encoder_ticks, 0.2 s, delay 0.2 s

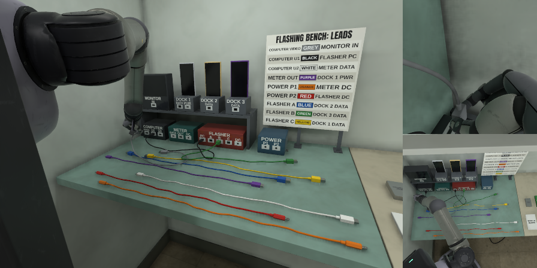R joints 104 8 14 74 -14 19 -66, 670 -119 57, 54 -37 -75, 56 83 -1, 7, tips 13 25 104, 13 52 105, 6 38 52, -8 36 47. Torso joints 810. Base. Camera -330 -268 362, 94 -13 -33, -16 -99 -5
3236,2135,2207,2885,1885,2261,1303,7,13,25,104,13,52,105,6,38,52,-8,36,47,810,0,0,2048

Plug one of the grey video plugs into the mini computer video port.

3219,2135,2213,2852,1874,2245,1305,0,15,36,101,15,41,102,6,38,52,-8,37,46,810,0,0,2048
